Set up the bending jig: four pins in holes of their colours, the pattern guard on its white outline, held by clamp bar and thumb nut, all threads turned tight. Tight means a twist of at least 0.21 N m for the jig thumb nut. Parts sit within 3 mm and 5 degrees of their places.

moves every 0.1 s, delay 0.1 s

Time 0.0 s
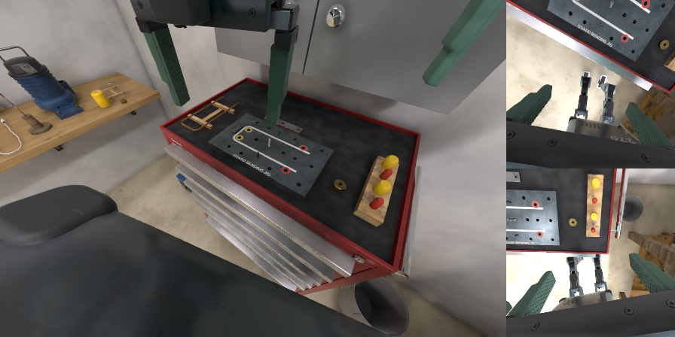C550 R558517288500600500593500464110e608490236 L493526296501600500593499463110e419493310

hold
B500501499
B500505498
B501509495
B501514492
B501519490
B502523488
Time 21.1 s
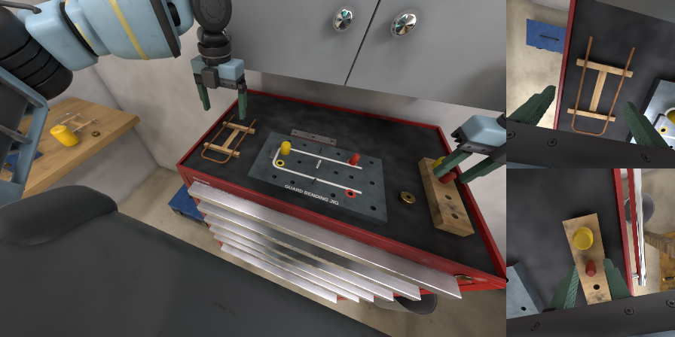C550 R610575307499600500593500462037e628523232 L482564356501600500592499462100e413520321

hold
R500500500500500500463
hold
R500500500
hold
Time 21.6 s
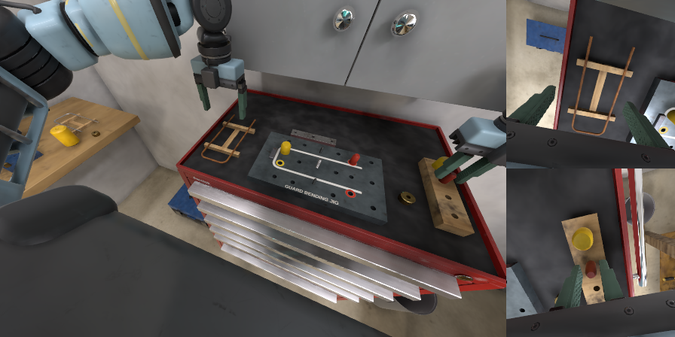C550 R610575307499600500593500462019e628523232 L482564356501600500592499462100e413520321

hold
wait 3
R500494500
R500487500
R500480500
R497478500
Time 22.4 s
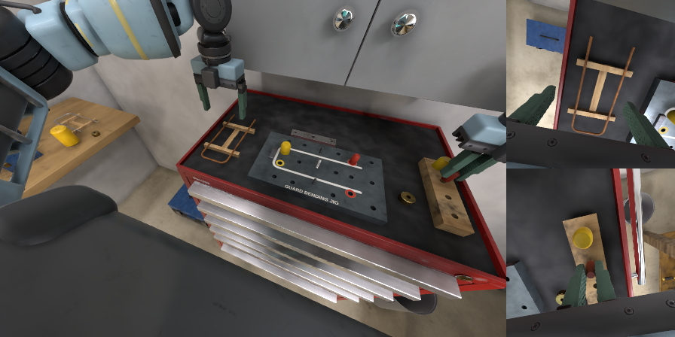C550 R610573307500600500593500462014e628522232 L482564356501600500592499462100e413520321

R482483498e496488501
R466491495
R456498493
R451503493
R450505493
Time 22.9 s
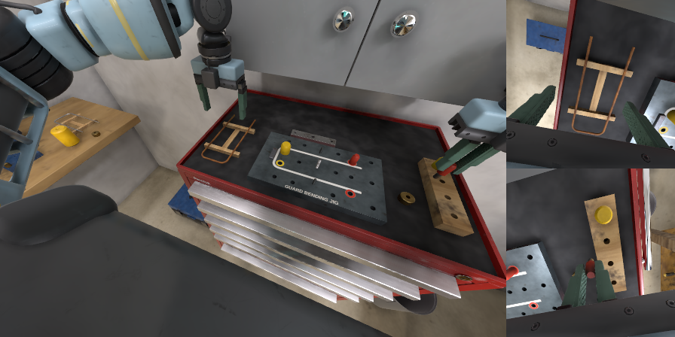C550 R597566305500600500593500462014e626518234 L482564356501600500592499462100e413520321

R450504493e489492514
R450503493
R450503493
R451504493
R455504494
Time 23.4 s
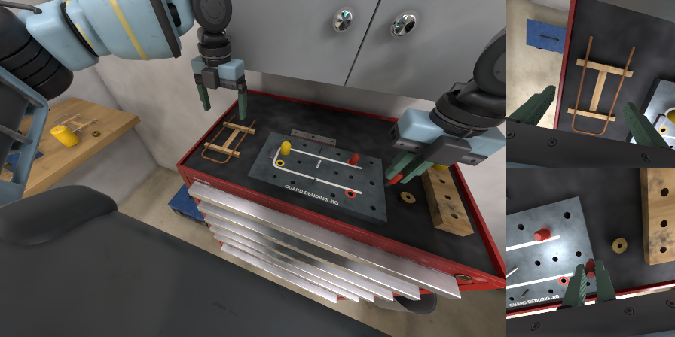C550 R570568301500600500593500462014e620515242 L482564356501600500592499462100e413520321

R466501495
R478499497e490495509
R490500499e494495504
R497502499
R500502500
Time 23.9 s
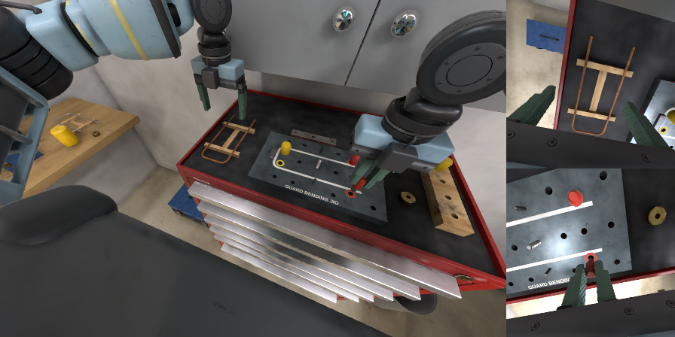C550 R554569299500600500593500462014e613512249 L482564356501600500592499462100e413520321

hold
hold
hold
R501502500
R501505500
R500509499
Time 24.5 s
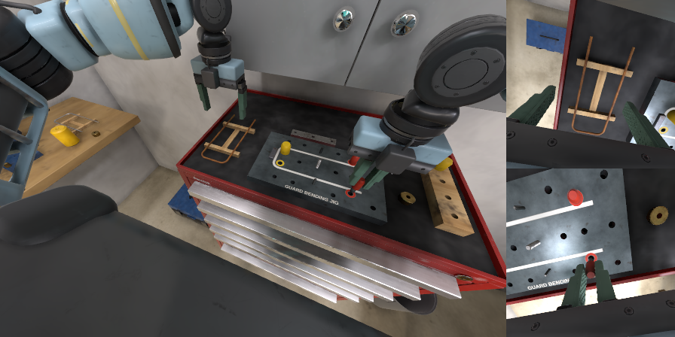C550 R554570299500600500593500462014e613513249 L482564356501600500592499462100e413520321

R500511499
R500512500
R500512500
R500507500
R500502500
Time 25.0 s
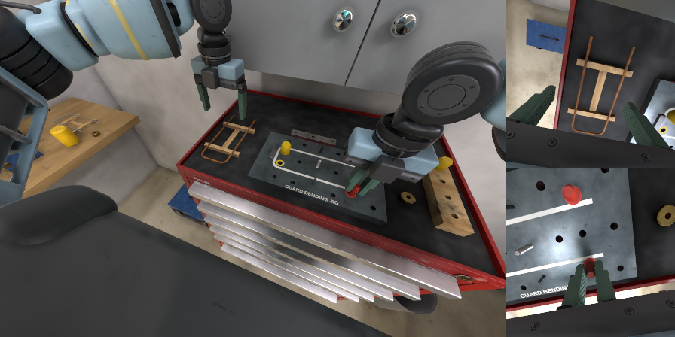C550 R554576299500600500593500462014e614516250 L482564356501600500592499462100e413520321

hold
hold
R500501500501500500513
hold
hold
hold
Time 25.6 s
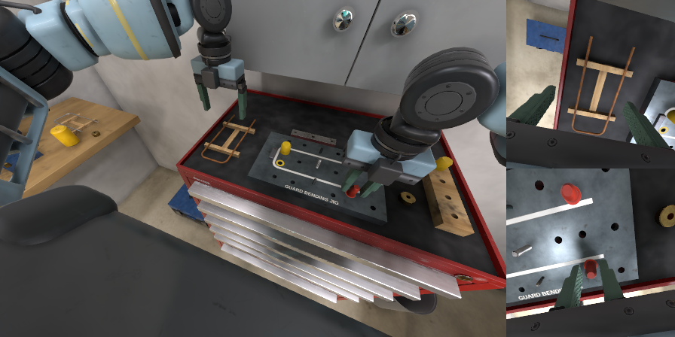C550 R554576299500600501593501462027e614516250 L482564356501600500592499462100e413520321

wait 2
R500492500
R502484501
R509475503501500499500
R520472506503500498518
R533481511505500498500e511492482
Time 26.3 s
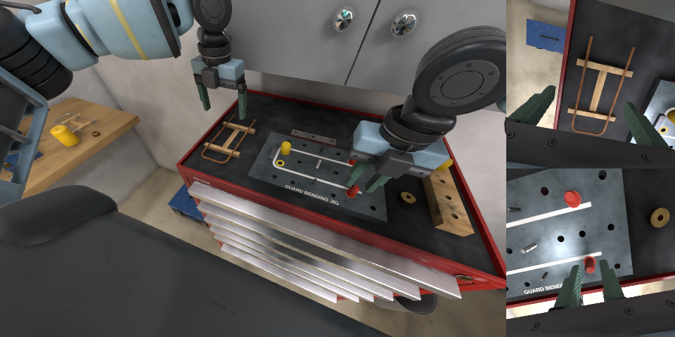C550 R556570299500600501593500462027e614514248 L482564356501600500592499462100e413520321

R544494514507500497500
R549501515508500497500
R549503515507500497500
R549503515507500496500
R548502515508500496500
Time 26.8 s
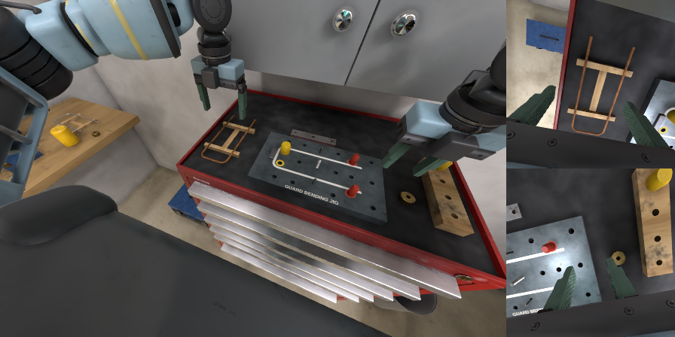C550 R578566307505599513593501462045e622515238 L482564356501600500592499462100e413520321

R548501515508500497500e512506481
R548501515508500497500e510505483
R547501515508500496500
R543502514507500497500
R532501510505500498500
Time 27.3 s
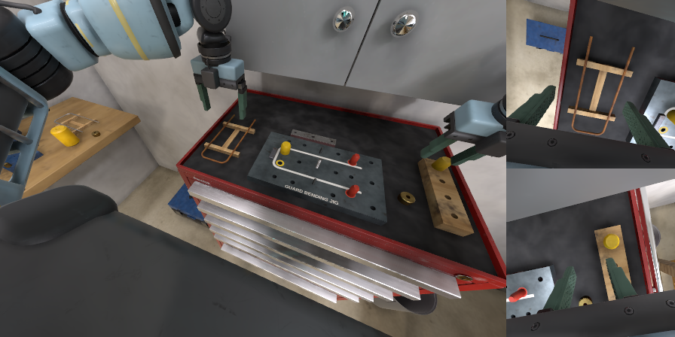C550 R605567315511596527593500463045e629519229 L482564356501600500592499462100e413520321

R521500506504500498500
R510499503
hold
hold
hold
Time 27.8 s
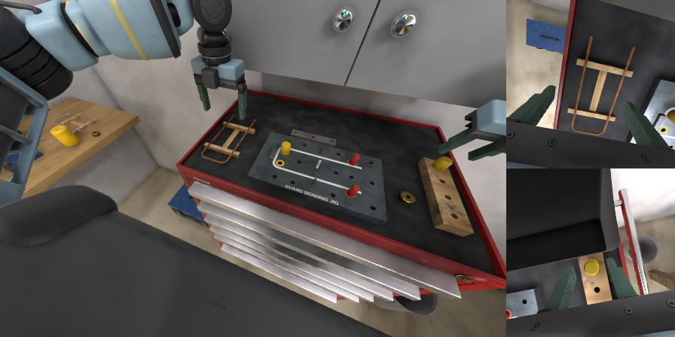C550 R615567318513594533593500463045e630521226 L482564356501600500592499462100e413520321

R499505500
R498509500
R498514500
R499516500
R500515499
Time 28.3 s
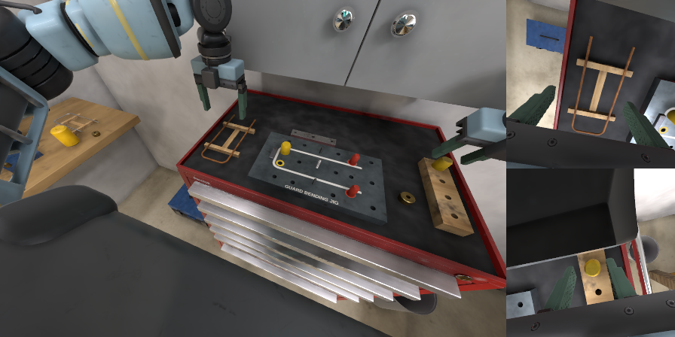C550 R614571318513594533593500463045e631523226 L482564356501600500592499462100e413520321

R500511499
R500506500e500499499
hold
hold
R500499500500500500460
